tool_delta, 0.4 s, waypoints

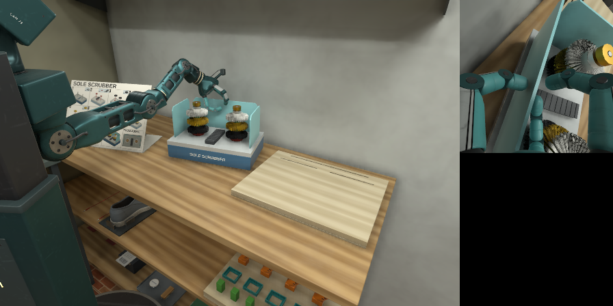R -20 381 1193, 65 70 -29, -39 -1 -92, 26, tips 0 -21 136, 19 11 136, -19 11 137. Base. Camera 1366, 0 45 89, 100 0 0

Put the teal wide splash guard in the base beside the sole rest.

R533506470500500500499t500499500i501501500m499501500 B500500500
